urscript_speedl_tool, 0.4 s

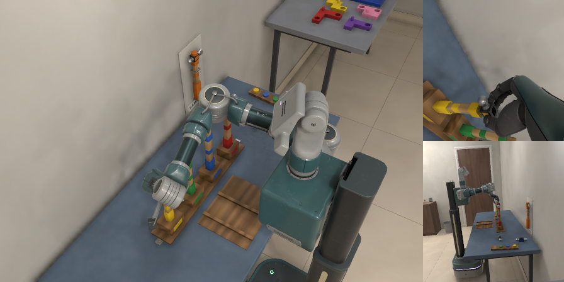R -204 1073 753, 24 85 46, -87 -2 49, 17, tips 16 30 124, 24 63 125, 7 62 125, -11 43 56, -22 42 51. Base. Camera 1304, -3 74 67, 100 4 0

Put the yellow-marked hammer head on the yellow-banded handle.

speedl(in_tool([0.012, -0.001, 0.020, 0.00, 0.00, 0.00]), a=5)
rq_move(249)
set_thumb([0.000, 0.000, 0.000])
set_index([0.000, 0.000, 0.000])
set_middle([0.000, 0.000, 0.000])
set_ring([0.000, 0.000, 0.000])
set_little([0.000, 0.000, 0.000])
set_base([0.000, 0.000, 0.000])
